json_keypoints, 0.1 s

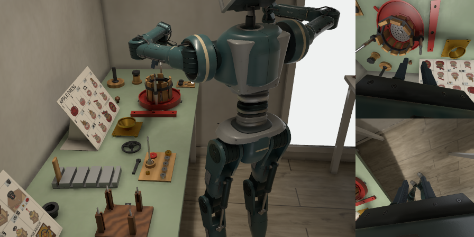R 422 -378 330, 0 -1 -100, -59 -81 1, 34. L 604 201 273, 22 22 -95, -72 69 -1, 34. Base. Camera -1088 759 973, 80 -32 -51, -39 -92 -4
{"right": {"points": [421.8, -377.4, 449.7, 437.6, -356.3, 329.5, 405.9, -400.1, 329.9]}, "left": {"points": [577.2, 174.7, 386.9, 584.3, 219.4, 272.5, 623.4, 182.1, 273.1]}, "base": [0.0, 0.0, 0.000]}

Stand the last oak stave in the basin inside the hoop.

{"right": {"points": [421.7, -377.3, 449.8, 437.5, -356.3, 329.6, 405.9, -400.1, 330.0]}, "left": {"points": [564.0, 206.4, 388.8, 555.6, 246.2, 272.8, 603.4, 221.2, 273.3]}, "base": [0.2, -0.1, 0.000]}
